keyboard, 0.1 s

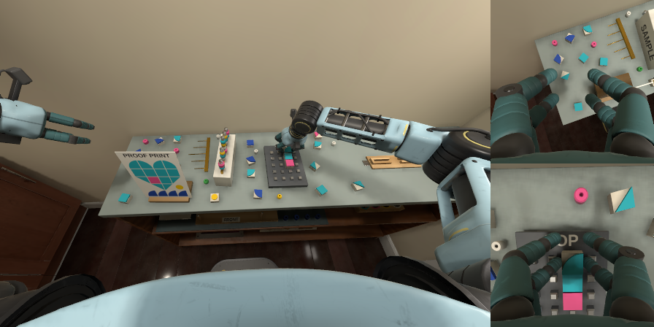R 168 522 435, -1 94 34, 100 0 3, 25, tips 19 -21 131, 19 21 131, -19 21 131, -19 -21 131. L -422 308 303, 16 85 51, 95 0 -30, 36, tips 19 26 131, 19 -26 131, -19 -26 131, -19 26 131. Base. Head -3 56. Camera 572, 0 83 56, 100 0 0

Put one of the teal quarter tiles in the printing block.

-
